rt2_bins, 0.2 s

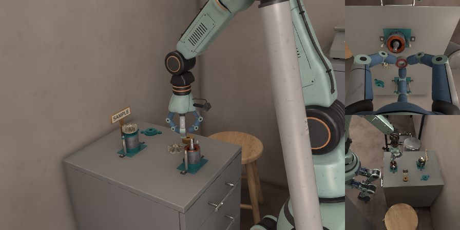R 401 55 126, 0 1 -100, 32 95 1, 22, tips 0 -22 132, 16 9 132, -15 9 131. Base. Camera -290 747 624, 67 -63 -40, -70 -71 -6

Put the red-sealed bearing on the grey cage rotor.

0 121 116 123 128 128 128 241 128 128 128 128 128 128 128 128 128 128 128 128
